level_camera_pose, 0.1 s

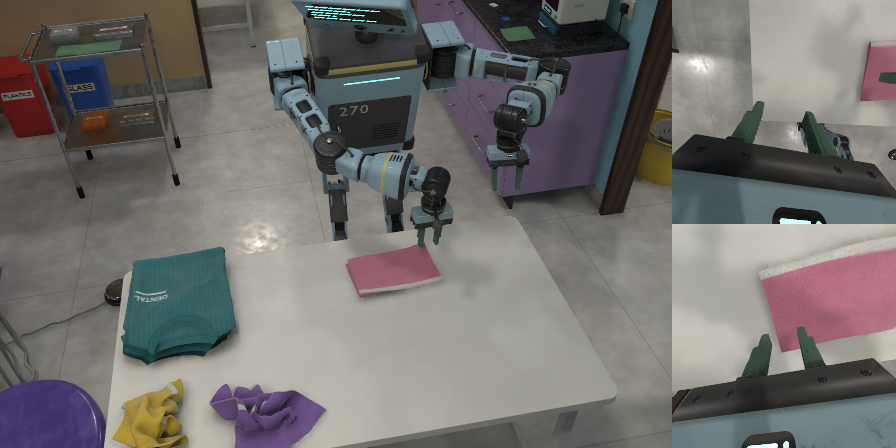R 209 1284 1401, -6 100 -2, -96 -6 -26, 37. L 438 1166 1498, 3 99 -17, -100 3 1, 55. Base. Camera 2172, -3 65 76, 100 5 0
R552821600494600498404494474037 L609791625503599483400503501055 B500500500

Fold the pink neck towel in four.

R552823600
